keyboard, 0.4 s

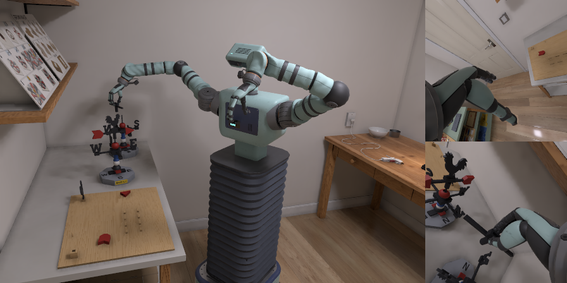R -521 456 1803, 0 100 0, -77 0 -64, 8, tips 8 29 104, 14 49 104, 4 50 105. L 100 305 1118, 0 100 0, 63 0 78, 81, tips 13 10 103, 18 -89 104, 3 -90 105. Base. Camera 807, 1 34 94, 100 -4 0

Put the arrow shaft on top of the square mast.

R> a2 f4 w24 x8 thumb 1 1 1 L> a1 f1 s2
